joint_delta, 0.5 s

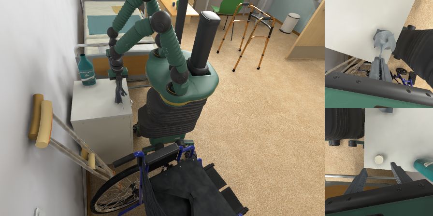R joints 7 17 6 127 -3 36 -106, 395 -202 867, 0 0 -100, 95 32 0, 66. L joints -4 18 20 121 -10 42 -52, 393 66 888, -1 1 -100, -99 -13 1, 3. Torso joints 573. Base. Camera 420 992 1708, -23 -64 -73, -97 24 10

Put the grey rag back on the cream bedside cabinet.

R520537521511470452399500 L485661462382443459501497 B500500500
